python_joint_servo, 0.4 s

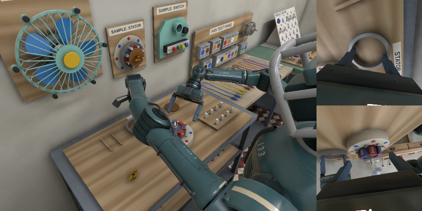R joints 85 40 -83 82 -42 72 -73, 484 -64 95, -25 78 -57, -95 -31 1, 110. L joints 103 -1 -123 36 -55 82 90, 619 70 39, -1 0 -100, 87 -50 0, 76. Torso joints 293. Base. Camera 39 463 642, 60 -54 -59, -67 -74 -1
right.servo_j([1.484, 0.694, -1.451, 1.432, -0.741, 1.265, -1.269])
right.gripper.move(0.110)
left.servo_j([1.798, -0.014, -2.154, 0.630, -0.956, 1.439, 1.579])
left.gripper.move(0.076)
torso.move(0.293)
base.move(0.000, 0.000, 0.000)

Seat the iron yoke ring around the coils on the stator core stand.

right.servo_j([1.484, 0.695, -1.451, 1.435, -0.741, 1.264, -1.268])
left.servo_j([1.942, 0.058, -2.123, 0.829, -0.939, 1.470, 1.678])
left.gripper.move(0.078)
